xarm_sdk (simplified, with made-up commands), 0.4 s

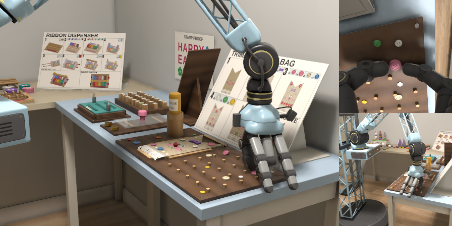R 635 -381 7, -1 -1 -100, -46 -89 1, 22, tips 0 -24 158, 30 125 157, 0 22 160, -30 125 157. Base. Camera -202 -1001 426, 64 72 -26, 75 -66 0
arm.set_servo_cartesian([635.0, -380.7, 7.0, 179.2, -0.1, -27.1])
arm.set_gripper_position(124)
arm.move_thumb(0.0, -23.6, 158.1)
arm.move_index(30.3, 125.0, 156.7)
arm.move_middle(0.0, 21.9, 159.8)
arm.move_ring(-30.3, 124.7, 156.6)
base.move(0.0, 0.0, 0.0)

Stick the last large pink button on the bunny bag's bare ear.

arm.set_servo_cartesian([635.2, -380.4, 2.4, 179.2, -0.2, -27.1])
arm.set_gripper_position(126)
arm.move_thumb(0.0, -22.9, 157.6)
arm.move_index(30.3, 125.2, 156.9)
arm.move_middle(0.0, 20.8, 159.8)
arm.move_ring(-30.3, 124.8, 156.5)
base.move(-0.2, 0.0, 0.0)
